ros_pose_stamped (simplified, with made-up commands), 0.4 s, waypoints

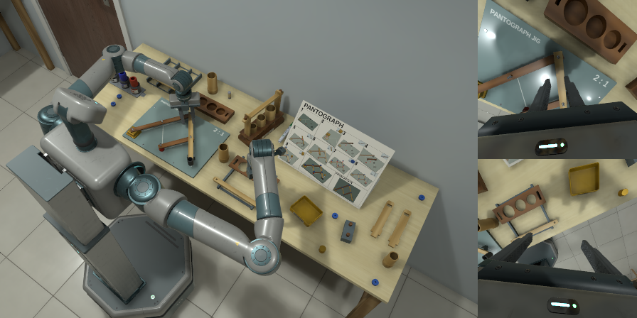R 389 -464 204, 0 0 -100, -50 -87 0, 128. L 544 50 69, 0 0 -100, 70 -72 0, 36. Base. Camera -244 -871 1534, 44 34 -83, 62 -78 0
right_pose: {position: {x: 0.3888, y: -0.4640, z: 0.2037}, orientation: {x: -0.966, y: 0.258, z: 0.000, w: 0.002}}
right_gripper: {position: 0.1280}
left_pose: {position: {x: 0.5436, y: 0.0503, z: 0.0694}, orientation: {x: 0.927, y: 0.375, z: 0.001, w: 0.000}}
left_gripper: {position: 0.0356}
base: {forward: 0.0000, left: 0.0000, turn_left: 0.000}

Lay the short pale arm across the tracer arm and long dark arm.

right_pose: {position: {x: 0.3887, y: -0.4631, z: 0.2041}, orientation: {x: -0.966, y: 0.258, z: 0.000, w: 0.002}}
left_pose: {position: {x: 0.5894, y: 0.2156, z: 0.0783}, orientation: {x: 0.810, y: 0.587, z: 0.001, w: 0.001}}
base: {forward: 0.0000, left: -0.0002, turn_left: 0.000}
